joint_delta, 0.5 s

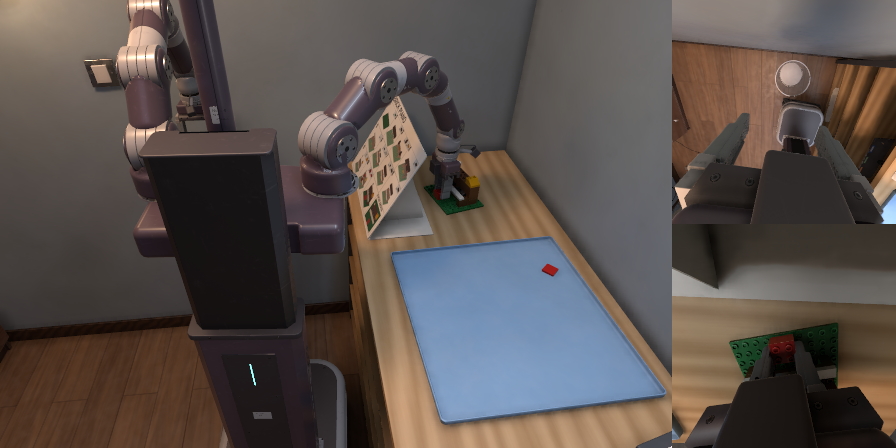R joints 45 58 27 61 0 34 -153, 397 -523 32, -1 1 -100, 95 31 -1, 30. L joints 5 29 22 91 0 38 -5, 477 225 197, 0 0 -100, 0 -100 0, 94. Torso joints 798. Base. Camera -848 -235 886, 79 3 -62, 1 -100 -4

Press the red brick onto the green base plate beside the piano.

R501520502488502485498470 L499502499498499502502500 B500500500
